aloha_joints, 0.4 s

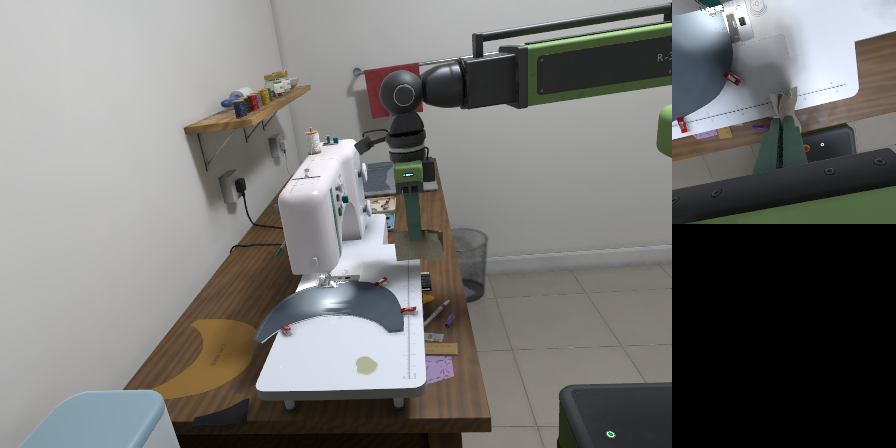R joints -8 58 0 -90 9, 622 80 898, 0 -1 -100, -1 -100 1, 3. Torso joints 654. Camera 602 919 1253, 18 -92 -35, -98 -14 -15
[-0.142, 0.058, -0.005, -1.572, 0.154, 0.03, 0.654]

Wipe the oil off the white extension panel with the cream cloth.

[-0.317, 0.105, 0.003, -1.569, 0.327, 0.05, 0.654]
